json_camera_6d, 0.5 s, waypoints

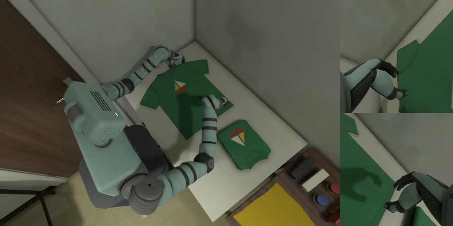R 292 -39 1097, 12 41 90, 82 -56 14, 42, tips 12 12 104, 18 67 105, 3 68 105. L 63 -323 1254, 12 41 91, -82 55 -14, 42, tips 12 -12 104, 18 -67 105, 4 -68 105. Base. Camera 1859, -12 -40 -91
{"right": {"position": [0.292, -0.039, 1.097], "rotation": [-0.560, -0.723, 0.405, 0.819, -0.557, 0.139], "gripper": 0.042, "thumb": [0.012, 0.012, 0.104], "index": [0.018, 0.067, 0.105], "middle": [0.003, 0.068, 0.105]}, "left": {"position": [0.063, -0.323, 1.254], "rotation": [0.560, 0.726, -0.398, -0.820, 0.554, -0.144], "gripper": 0.042, "thumb": [0.012, -0.012, 0.104], "index": [0.018, -0.067, 0.105], "middle": [0.004, -0.068, 0.105]}, "base": [0.000, 0.000, 0.000]}

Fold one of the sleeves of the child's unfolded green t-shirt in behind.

{"right": {"position": [0.309, -0.034, 1.124], "rotation": [-0.569, -0.721, 0.396, 0.814, -0.563, 0.143], "gripper": 0.044, "thumb": [0.012, 0.011, 0.104], "index": [0.018, 0.067, 0.105], "middle": [0.004, 0.068, 0.105]}, "left": {"position": [0.071, -0.331, 1.290], "rotation": [0.573, 0.716, -0.399, -0.811, 0.567, -0.146], "gripper": 0.044, "thumb": [0.012, -0.011, 0.104], "index": [0.018, -0.067, 0.105], "middle": [0.004, -0.068, 0.105]}, "base": [0.000, 0.000, 0.000]}
